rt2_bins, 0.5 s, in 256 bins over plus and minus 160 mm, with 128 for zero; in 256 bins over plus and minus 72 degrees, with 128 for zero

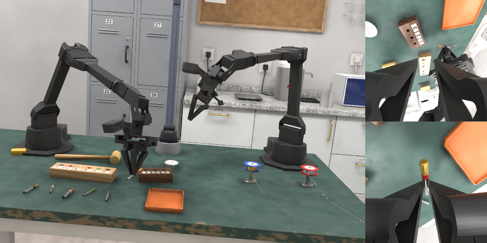R 432 -103 63, 31 -4 -95, 67 72 19, 7. L 334 59 216, 14 -53 -83, 96 -15 25, 22. Camera 1517 -17 454, -98 4 -21, 3 100 7

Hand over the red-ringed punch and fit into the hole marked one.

0 100 137 148 182 152 112 255 140 84 121 128 128 128 171
